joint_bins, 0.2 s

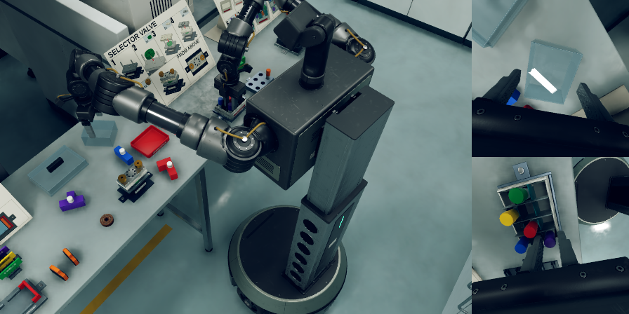R joints 113 -2 -115 118 -58 10 -70, 389 -15 68, 0 -1 -100, -99 -13 0, 25. L joints 105 26 -132 53 -69 32 -20, 657 401 80, 0 0 -100, 67 -74 0, 94. Torso joints 711. Base. Camera -418 762 1251, 42 -42 -80, -71 -71 0

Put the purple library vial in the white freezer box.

128 128 128 128 128 128 128 69 128 128 128 128 128 128 128 217 128 128 128 128
